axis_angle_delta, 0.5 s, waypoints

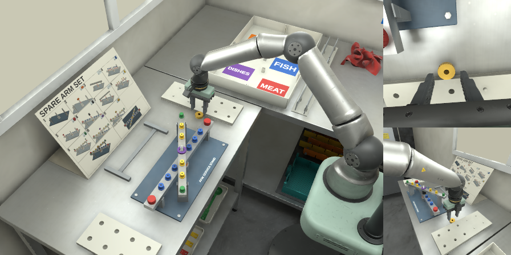R 656 -81 41, 0 0 -100, 100 0 0, 44. Camera 168 891 1089, 32 -60 -73, -88 -48 0

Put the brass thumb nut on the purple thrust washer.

position: -0.1 0.0 -3.4; rotation: 0.55 -0.61 0.56 0.2
